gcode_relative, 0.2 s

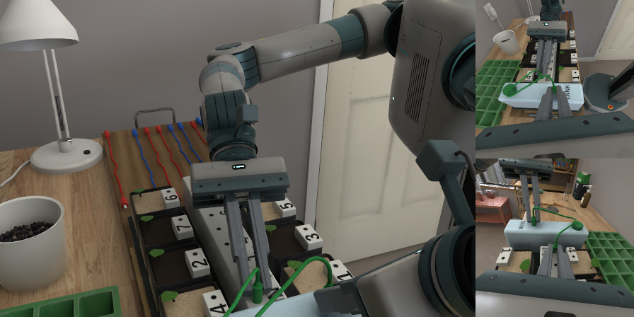R 466 452 129, -11 86 -50, 99 13 0, 12. L 386 516 166, 33 -63 -71, -89 -46 0, 12. Base. Camera 499 880 520, -3 -89 -46, -100 3 -1

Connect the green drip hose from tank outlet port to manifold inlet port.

T1 G91 G1 X0.0 Y0.0 Z0.0 A0.0 B0.0 C0.0 S0.1
T2 G91 G1 X0.0 Y0.0 Z0.0 A0.0 B0.1 C0.0 S0.0
